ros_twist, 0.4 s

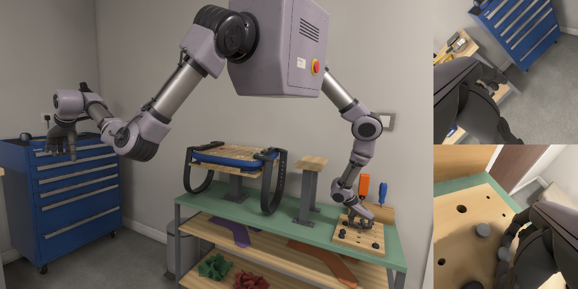R -175 -508 716, 0 0 -100, -88 -47 0, 9, tips 15 27 108, 22 58 110, 5 43 70, -11 40 62, -27 38 56. L 592 424 1066, 0 0 -100, -100 0 0, 96, tips 15 12 123, 26 -105 124, 5 -106 125, -16 -106 122, -40 -102 103. Base. Camera -379 662 1263, 68 -71 -17, -72 -69 2

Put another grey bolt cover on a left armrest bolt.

right_twist: {linear: {x: -0.011, y: 0.009, z: 0.060}, angular: {x: -0.05, y: 0.03, z: 0.11}}
right_gripper: {position: 0.008}
right_thumb: {thumb_x: 0.000, thumb_y: 0.000, thumb_z: 0.000}
right_index: {index_x: 0.000, index_y: 0.000, index_z: 0.000}
right_middle: {middle_x: 0.000, middle_y: 0.000, middle_z: 0.000}
right_ring: {ring_x: 0.000, ring_y: 0.000, ring_z: 0.000}
right_little: {little_x: 0.000, little_y: 0.000, little_z: 0.000}
left_twist: {linear: {x: 0.000, y: 0.000, z: 0.000}, angular: {x: 0.00, y: 0.00, z: 0.00}}
left_gripper: {position: 0.096}
left_thumb: {thumb_x: 0.000, thumb_y: 0.000, thumb_z: 0.000}
left_index: {index_x: 0.000, index_y: 0.000, index_z: 0.000}
left_middle: {middle_x: 0.000, middle_y: 0.000, middle_z: 0.000}
left_ring: {ring_x: 0.000, ring_y: 0.000, ring_z: 0.000}
left_little: {little_x: 0.000, little_y: 0.000, little_z: 0.000}
cmd_vel: {linear: {x: 0.000, y: 0.000}, angular: {z: 0.000}}
